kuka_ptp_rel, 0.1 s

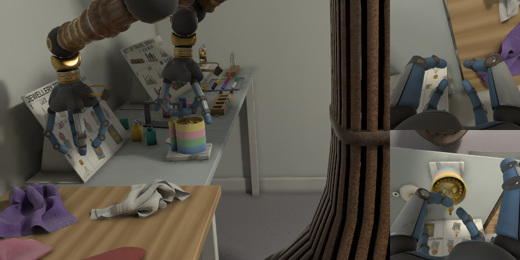R joints 30 66 -106 127 53 -86 54, 455 43 135, 12 12 -99, 69 71 17, 17, tips 0 -19 163, 130 0 169, 0 18 163, -131 0 169. L joints 50 80 -105 95 78 -76 -15, 697 289 133, 0 0 -100, -47 89 0, 62, tips 0 41 178, 41 0 177, 0 -40 177, -41 0 177. Torso joints 416. Base. Camera 173 1621 566, 15 -95 -29, -99 -12 -9

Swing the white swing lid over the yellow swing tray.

R: PTP_REL {A1 3.11, A2 1.91, A3 -0.49, A4 2.02, A5 1.56, A6 1.17, A7 -3.87}
R: GRIP(19.7)
R: SET_index({index_x 3.8, index_y 0.0, index_z -1.9})
R: SET_ring({ring_x -0.7, ring_y 0.0, ring_z -1.4})
L: PTP_REL {A1 -1.83, A2 0.36, A3 -0.02, A4 1.26, A5 0.47, A6 -0.05, A7 -2.26}
L: GRIP(60.6)
L: SET_index({index_x -1.0, index_y 0.0, index_z 0.2})
